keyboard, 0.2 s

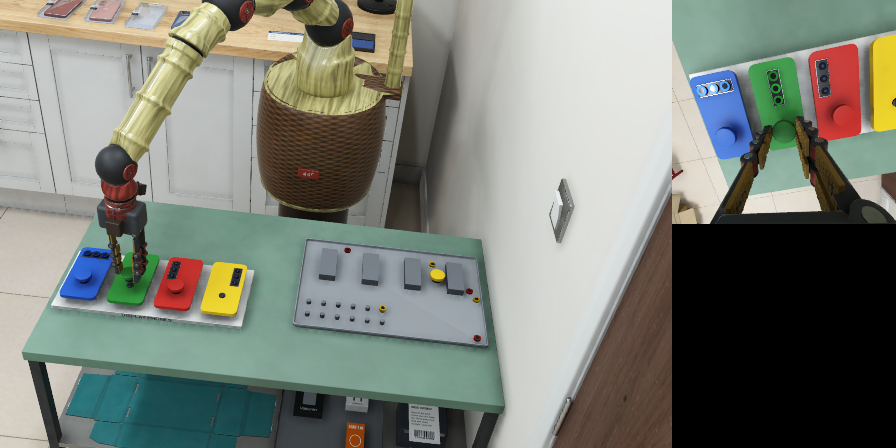R -362 1129 1216, 1 100 0, 98 -1 -21, 36. Base. Camera 1220, 6 62 78, 100 -9 0

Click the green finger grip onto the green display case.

> a2 f7 w1 x8
